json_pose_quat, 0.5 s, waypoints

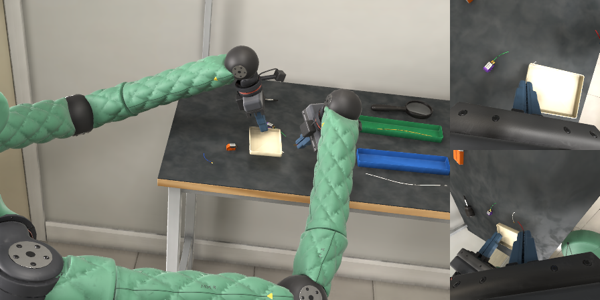R 925 -109 953, 2 53 -85, -29 -81 -51, 1. L 924 34 921, 27 -23 -93, -65 -76 0, 0. Camera -266 -1126 2112, 53 58 -61, 77 -63 7
{"right": {"position": [0.925, -0.109, 0.953], "rotation": [0.273, -0.950, 0.145, 0.032], "gripper": 0.001}, "left": {"position": [0.924, 0.034, 0.921], "rotation": [0.063, 0.923, -0.338, 0.172], "gripper": 0.000}}

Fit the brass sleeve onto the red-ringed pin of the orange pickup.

{"right": {"position": [0.925, -0.128, 0.979], "rotation": [0.414, -0.910, 0.016, -0.006], "gripper": 0.000}, "left": {"position": [0.953, -0.035, 0.899], "rotation": [0.061, 0.923, -0.338, 0.175]}}
